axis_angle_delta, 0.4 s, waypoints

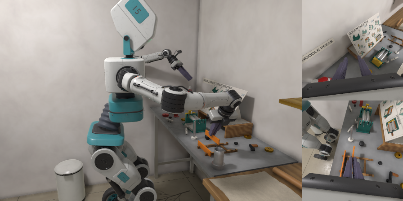R 465 -269 98, -5 55 -83, 100 9 0, 4. L 533 313 293, 60 -37 -71, -52 -85 0, 40. Base. Camera 0 -1262 536, 15 96 -24, 99 -15 -1

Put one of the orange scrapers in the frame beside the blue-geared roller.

right position: 1.4 5.8 5.0; rotation: 0.46 0.81 0.38 0.3; gripper: 0.0
left position: 0.0 0.0 0.0
base: 0.0 0.0 0.0
